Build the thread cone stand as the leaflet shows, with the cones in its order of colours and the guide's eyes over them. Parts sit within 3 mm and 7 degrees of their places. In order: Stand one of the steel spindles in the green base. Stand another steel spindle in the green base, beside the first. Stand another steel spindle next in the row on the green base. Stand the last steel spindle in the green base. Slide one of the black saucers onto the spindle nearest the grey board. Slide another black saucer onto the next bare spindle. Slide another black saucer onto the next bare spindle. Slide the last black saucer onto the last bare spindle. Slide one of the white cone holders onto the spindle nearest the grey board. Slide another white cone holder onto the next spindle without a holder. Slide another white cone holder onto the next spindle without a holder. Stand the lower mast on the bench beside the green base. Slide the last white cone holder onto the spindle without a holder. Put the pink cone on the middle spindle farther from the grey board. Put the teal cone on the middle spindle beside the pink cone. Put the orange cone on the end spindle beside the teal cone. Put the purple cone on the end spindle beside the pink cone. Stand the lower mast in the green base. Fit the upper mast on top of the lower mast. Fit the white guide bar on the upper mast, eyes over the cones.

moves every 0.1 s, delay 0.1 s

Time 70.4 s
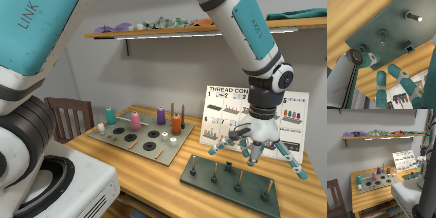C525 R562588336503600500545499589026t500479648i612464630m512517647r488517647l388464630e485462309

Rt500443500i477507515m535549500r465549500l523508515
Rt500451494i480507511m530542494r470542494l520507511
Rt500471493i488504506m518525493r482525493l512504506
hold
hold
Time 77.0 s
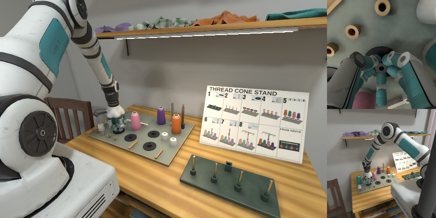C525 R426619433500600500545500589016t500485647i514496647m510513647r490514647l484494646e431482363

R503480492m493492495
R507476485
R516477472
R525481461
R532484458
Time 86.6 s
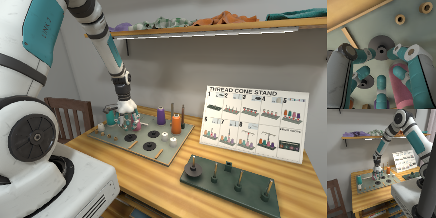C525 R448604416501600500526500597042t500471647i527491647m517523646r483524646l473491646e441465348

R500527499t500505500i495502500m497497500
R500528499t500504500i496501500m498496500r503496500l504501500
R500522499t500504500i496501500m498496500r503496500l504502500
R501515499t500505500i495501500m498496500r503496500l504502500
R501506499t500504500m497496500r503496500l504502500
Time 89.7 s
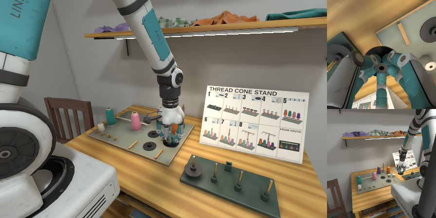C525 R504594370500600501538499593016t500485646i515495647m510513647r490513647l484495646e461453320

R543491465499503500500
R544493465500503500500
R544497464500503499500
R542500466500503499500
R535505471
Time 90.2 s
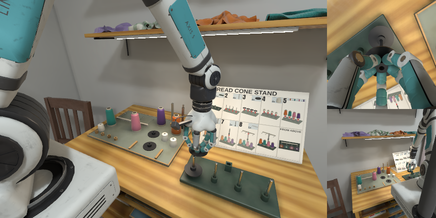C525 R528591352500600501543499590016t500485646i515495647m510513647r490513647l484495646e469454313

R526508479499502500500m493492495r507491494
R514506489
hold
R499499499500500499500
hold
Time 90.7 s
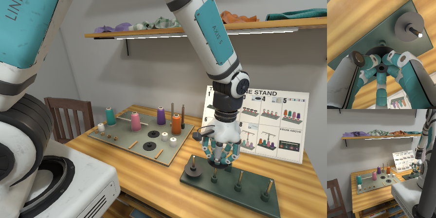C525 R539593343500600500545500589016t500485646i515495647m510513647r490513647l484495646e476457311

hold
R497502500
R496504500
R497505499
R499505499
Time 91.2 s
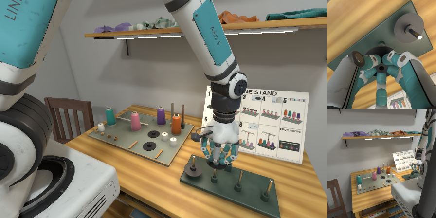C525 R538594343500600500545500589016t500485646i515495647m510513647r490513647l484495646e476457312

R500507499
R500509500
R499513500
R499516499t500507497l507502497
R499518499
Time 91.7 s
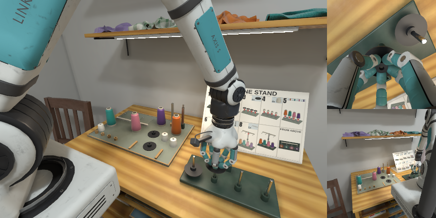C525 R538599343500600500545500589016t500485646i515495647m510513647r490513647l484495646e479459313

R500518499
R500517499
R499516499
R499512499
R499508499
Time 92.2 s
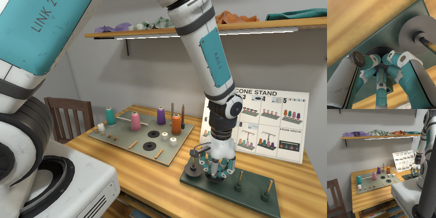C525 R538609343500600500545500589016t500485647i515495647m510513647r490513647l484494646e485464316

R499504499
hold
hold
Rr508491494l508504496
hold
hold
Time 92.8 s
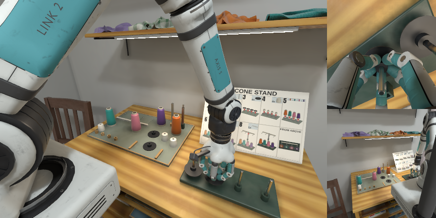C525 R538612343501600500545500589016t500485647i515495647m510513647r490513647l484494646e486465317

Rt500504498i495501498m497496498r504495497l504502498
Rt500499500i499500500m499500500r500499500l500499500
Ri501500500m500501500r499500500l499500500
Rt500499500r500501500l499500500
R499498499i501500499m501500499r500501499
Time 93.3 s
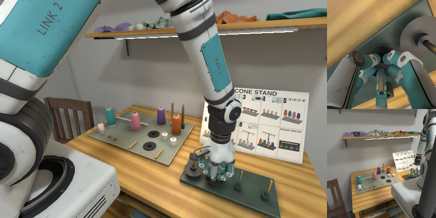C525 R538611343501600500545500589019t500483647i516495647m510514647r489514648l483494647e486465317

R499497499t500499499i501499499m501501499r500501499l499500499
R500493500t500495500i504498500m503504500r497504500l496498500
R500487500t500492500i507497500m504506500r495507499l492497500
R500480500t500490500i510497500m506508500r494508499l490497500
R499475499m504506500r496506500
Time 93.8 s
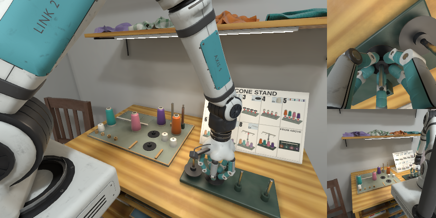C525 R538609343500600500545500589028t500478647i520493647m513518647r487518647l479493647e485463316

R499471499t500496500l497499500
R498468501r499501500
R488471510
R475477519
R465489527
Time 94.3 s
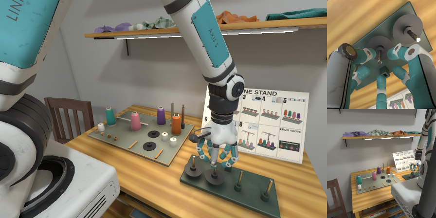C525 R536594344501600500546499589042t500471647i527491646m517524647r483524646l473491646e475456312

R461499532
R459505534
R460507534
R460508534
R460509534
